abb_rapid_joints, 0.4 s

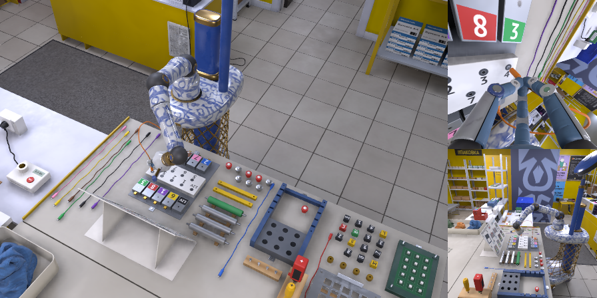R joints -6 65 42 72 120 -100 -15, 528 108 930, -16 -66 -73, -26 -68 68, 0, tips 0 -5 148, 5 4 149, -6 4 149. Torso joints 573. Base. Camera 1536 928 2382, -62 -29 -72, -46 88 4
MoveAbsJ [-5.8,64.6,41.9,71.7,119.6,-100.0,-15.1], vmax, fine, tool0;
g_MoveTo 0.0;
Set_thumb [0.0,-5.1,148.0];
Set_index [5.5,4.0,149.3];
Set_middle [-6.4,3.8,148.8];
Set_torso [573.4];
Set_base [0.0,0.0,0.0];

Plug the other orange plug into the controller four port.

MoveAbsJ [-5.7,64.6,41.9,72.2,119.6,-99.8,-14.7], vmax, fine, tool0;
g_MoveTo 11.0;
Set_thumb [0.0,9.7,140.1];
Set_index [-13.5,-7.9,136.0];
Set_middle [12.1,-7.3,136.7];
Set_base [0.1,-0.1,0.0];
